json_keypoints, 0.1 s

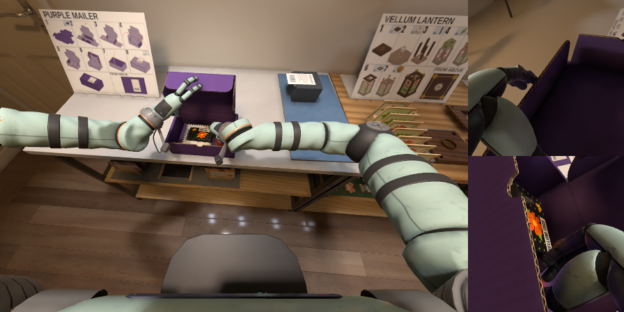R 513 54 832, 26 -2 -97, 74 65 18, 15, tips 13 26 104, 18 53 105, 4 54 105. L 564 139 966, 82 -39 -42, -12 61 -79, 81, tips 13 31 89, 22 -102 96, 3 -110 91. Base. Head 0 49. Camera 163 1 1296, 51 0 -86, 0 -100 0
{"right": {"points": [481.4, 57.3, 947.7, 499.6, 43.1, 828.6, 525.5, 65.7, 835.0], "thumb": [12.7, 25.8, 104.2], "index": [17.7, 53.1, 105.4], "middle": [3.6, 53.6, 105.2]}, "left": {"points": [465.3, 185.7, 1016.1, 558.2, 169.8, 926.4, 569.8, 108.9, 1005.6], "thumb": [13.3, 30.8, 88.9], "index": [21.5, -101.6, 95.6], "middle": [3.3, -110.2, 91.0]}, "base": [0.0, 0.0, 0.000], "head": [0.001, 0.849]}

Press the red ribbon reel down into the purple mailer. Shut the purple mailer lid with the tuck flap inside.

{"right": {"points": [482.2, 55.7, 937.1, 495.0, 37.7, 816.7, 530.9, 68.7, 825.6], "thumb": [18.8, 12.1, 106.2], "index": [17.7, 53.3, 104.9], "middle": [3.7, 53.8, 105.2]}, "left": {"points": [468.2, 185.9, 1019.8, 548.4, 173.2, 918.1, 570.2, 109.7, 993.1], "thumb": [12.7, 31.3, 88.3], "index": [20.5, -105.6, 92.6], "middle": [3.5, -110.7, 91.6]}}
